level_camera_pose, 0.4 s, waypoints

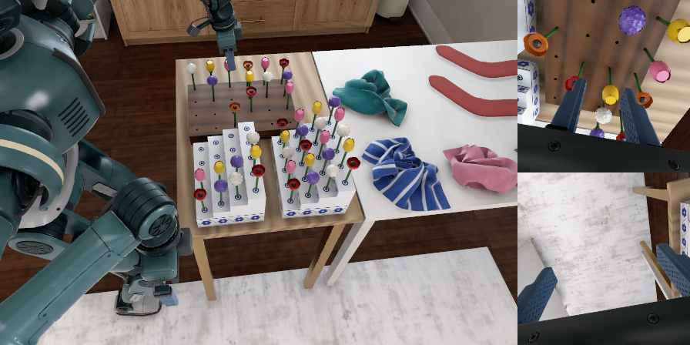R -130 627 223, 0 100 0, -12 0 99, 110. L -56 724 877, 14 99 1, -12 1 99, 39. Base. Camera 945, 3 83 56, 100 -3 0
R468657306500600500488500599110 L486681469514599501488501599039 B500500500

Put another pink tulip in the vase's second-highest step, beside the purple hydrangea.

L483691489514599501487500599039
